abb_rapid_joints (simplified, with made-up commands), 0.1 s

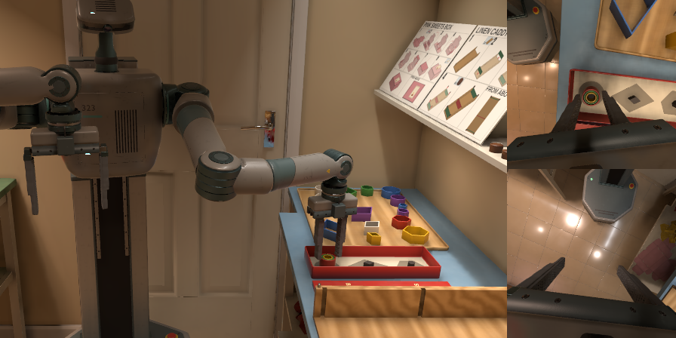R joints 105 33 -88 115 -74 94 -97, 510 -115 274, 0 0 -100, 0 100 0, 128. L joints 78 -8 93 111 103 90 76, 443 549 45, 0 0 -100, -1 100 0, 51. Torso joints 670. Base. Camera 1619 -95 694, -90 32 -30, 32 95 4
T_ROB_R: MoveAbsJ [105.1,32.9,-88.0,115.4,-74.3,93.7,-96.7], v10, fine, tool0;
T_ROB_R: g_MoveTo 128.0;
T_ROB_L: MoveAbsJ [77.9,-7.6,93.2,111.3,103.1,90.0,76.5], v10, fine, tool0;
T_ROB_L: g_MoveTo 51.4;
Set_torso [670.0];
Set_base [0.0,0.0,0.0];

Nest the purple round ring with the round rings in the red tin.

T_ROB_R: MoveAbsJ [105.1,32.8,-88.0,115.4,-74.3,93.7,-96.7], v10, fine, tool0;
T_ROB_L: MoveAbsJ [78.3,-5.1,91.6,111.0,101.0,90.9,73.0], v150, fine, tool0;
